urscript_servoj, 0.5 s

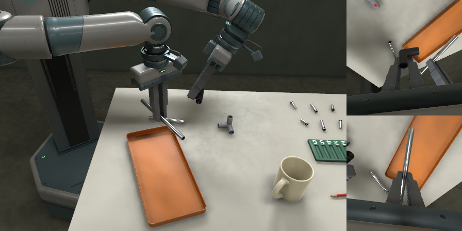R joints 96 -6 -93 73 -87 87 -108, 608 164 123, 6 -1 -100, 12 -99 1, 12. L joints 74 54 -62 92 110 -95 83, 592 288 144, -15 -49 -86, 71 -66 25, 17. Torso joints 635. Camera 1165 -119 665, -65 38 -66, 51 86 0
servoj([1.6765, -0.1087, -1.6313, 1.2723, -1.5149, 1.5249, -1.8867]) # right
rq_move(232) # right
servoj([1.2865, 0.9409, -1.0785, 1.6021, 1.9174, -1.6497, 1.4504]) # left
rq_move(221) # left
set_torso([0.635])

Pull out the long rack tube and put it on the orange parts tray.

servoj([1.5711, -0.1968, -1.6812, 0.8079, -1.5567, 1.4643, -1.9210]) # right
rq_move(254) # right
servoj([1.2405, 1.0434, -1.0702, 1.7529, 1.9306, -1.4783, 1.6822]) # left
rq_move(255) # left
